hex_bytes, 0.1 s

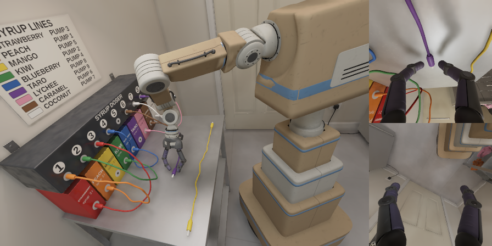R 696 324 954, 0 100 0, -97 0 -25, 126, tips 0 -74 146, 0 74 147. L -179 582 497, -17 90 -41, 92 0 -39, 29, tips 0 25 146, 0 -21 147. Base. Camera 609, -13 57 81, 98 22 0

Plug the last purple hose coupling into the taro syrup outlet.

8008008008008008000008008008008008008007FF8018217EA7FD7DDD268007F0800800800800800800800
